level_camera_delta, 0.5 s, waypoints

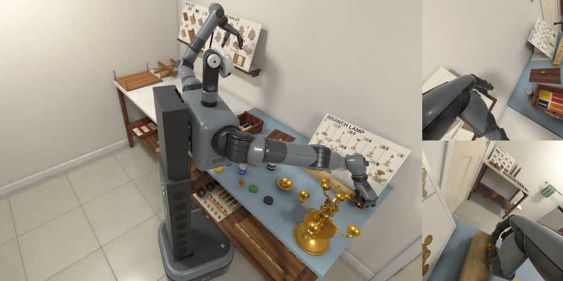R 776 932 699, 4 100 1, 45 -2 -89, 0, tips 17 35 107, 25 55 109, 6 44 68, -13 40 61. L 146 470 1471, 1 100 0, -99 1 -17, 96, tips 17 13 122, 29 -106 123, 6 -107 125, -18 -107 121. Base. Camera 966, 3 63 77, 100 -5 0

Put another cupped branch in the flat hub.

R499470500500499500500t503517490i499482487m500500496r500501497 L500500500500500500500t500500500 B500500500
